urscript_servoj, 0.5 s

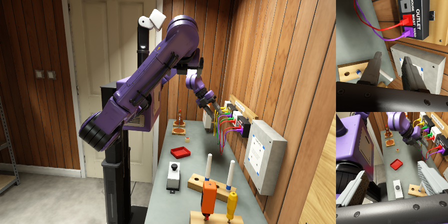R joints 137 98 94 108 116 127 -84, 276 -323 580, 2 87 -49, 100 -2 0, 94. L joints 136 17 67 120 -77 -74 12, 456 -28 341, 63 -11 -77, 69 -38 62, 40. Torso joints 833. Base. Camera 295 -997 642, -10 95 -30, 99 11 5
servoj([2.3869, 1.7046, 1.6479, 1.8936, 2.0260, 2.2170, -1.4656]) # right
rq_move(0) # right
servoj([2.3687, 0.2904, 1.1670, 2.0943, -1.3385, -1.2876, 0.2054]) # left
rq_move(146) # left
set_torso([0.833])
set_base([0.000, 0.000, 0.0000])

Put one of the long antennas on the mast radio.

servoj([2.3858, 1.7052, 1.6463, 1.8944, 2.0277, 2.2142, -1.4657]) # right
servoj([2.0915, -0.2555, 1.2881, 1.3442, -0.8260, -1.4842, -0.0035]) # left
set_base([0.000, 0.000, -0.0002])
